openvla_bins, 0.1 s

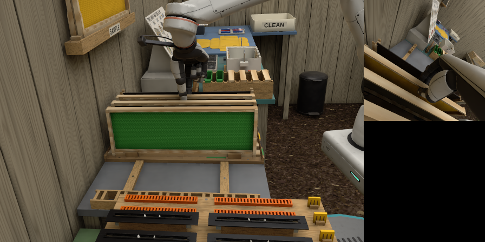R 8 -85 1082, 6 90 43, 12 -43 89, 14, tips 21 44 177, 34 79 178, 9 80 178, -14 60 80, -31 60 72. Base. Camera 537, -5 -91 -42

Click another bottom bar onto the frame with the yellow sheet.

128 128 127 128 128 128 31 128 127 128 127 129 128 128 129 128 128 128 128 128 128 128 128 128 128
